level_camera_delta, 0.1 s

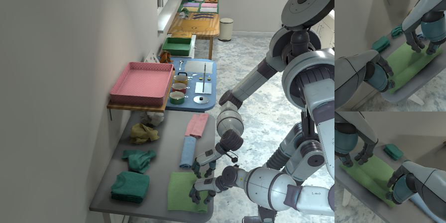R 174 1101 1050, -7 100 2, -100 -7 -3, 15, tips 21 41 153, 30 75 154, 6 76 155. L 153 1101 891, -7 100 0, 95 7 -31, 14, tips 21 -40 153, 30 -75 155, 6 -75 154. Base. Camera 1892, -1 56 83, 100 1 0

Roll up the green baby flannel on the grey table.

R502500499501500501501t500499500i500500500m500500500 L503499500500501502501t500500500i500500500m500500500
